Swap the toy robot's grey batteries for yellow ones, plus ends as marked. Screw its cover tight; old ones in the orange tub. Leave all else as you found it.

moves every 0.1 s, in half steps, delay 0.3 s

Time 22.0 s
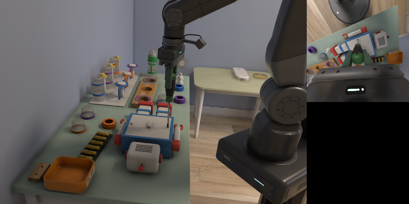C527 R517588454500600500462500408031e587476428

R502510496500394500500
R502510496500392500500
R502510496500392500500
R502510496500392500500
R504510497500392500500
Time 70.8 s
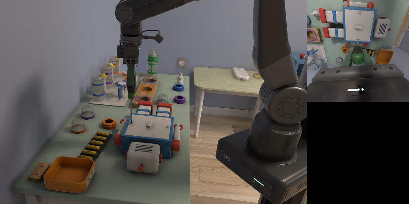C527 R484588457500600500525500403031e560483431

R506506497498380499500
R506506497498380499500
R505506498498382499500
R505506498498382499500
R505506498500380500500
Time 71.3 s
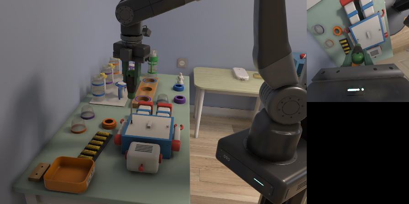C527 R485588457500600500597500478031e560482431

R505506498500380500500
R504506500501380498500
R504506502499388497500
R502506501498430499500
R503506499500474500500
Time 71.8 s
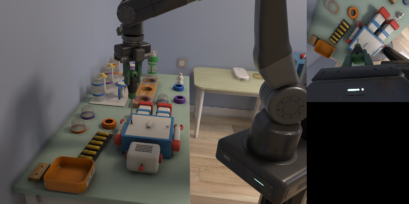C527 R485588457500600501565500576031e561482431

hold
hold
R503494499498506499500
R503484499498518499500
R503482499500550500500
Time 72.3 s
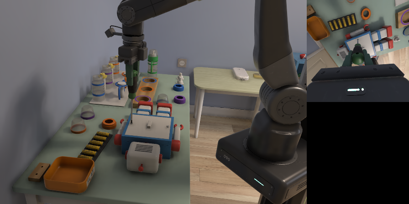C527 R485588457500600501538500592031e561482431

R502490501500584500500
R502498501500606500500
R502500501500614500500
R501498498501618498500
R501498498500618500500
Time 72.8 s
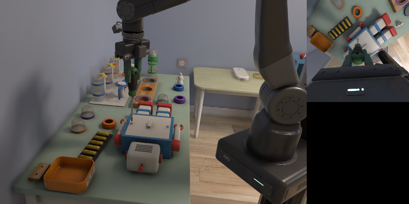C527 R485586457500600500581500558031e562482431

R503498499500618500500
R503498499500618500500
R502498501500618500500
R502498501500618500500
R503498499500618500500
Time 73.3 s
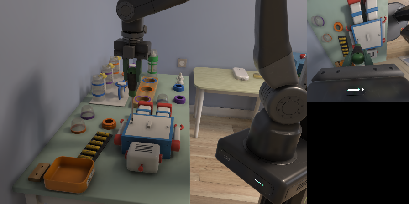C527 R485586457500600500589500455031e562482431

R501498498500618500500
R501498498500618500500
R502498501500618500500
R502498501500618500500
R503498499500618500500
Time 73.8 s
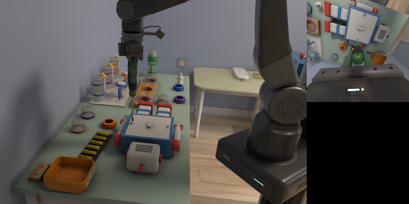C527 R485586457500600500502500400031e562482431

R503498499500618500500
R503498499500618500500
R503498499500618500500
R501500498500618500500
R501500498500618500500
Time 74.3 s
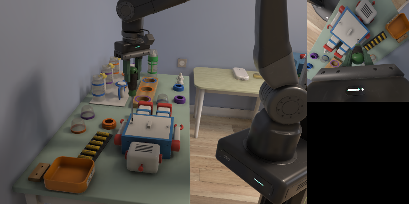C527 R485586458500600500413500451031e562482431

R503498499500610500500
R503498499500570500500
R503498499502528501500
hold
hold
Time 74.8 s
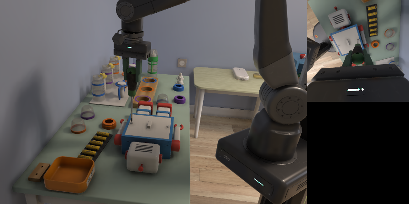C527 R485586458500600500409500542031e561482431

R501506498
R501514498499492502500
R501514498497452501500
R500510500498408499500
R499506497497386501500
